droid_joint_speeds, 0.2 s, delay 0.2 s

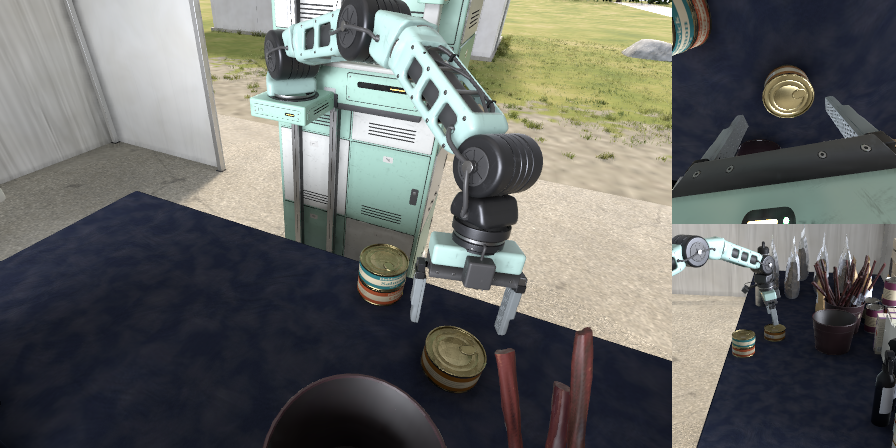R joints -53 69 -8 45 1 56 35, 710 426 98, 20 6 -98, -26 97 0, 110. Torso joints 640. Camera 1093 391 491, -76 -32 -57, -41 91 4

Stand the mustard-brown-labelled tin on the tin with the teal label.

[-0.01, 0.01, 0.01, 0.06, -0.03, -0.14, -0.08, 0.00, 0.000]
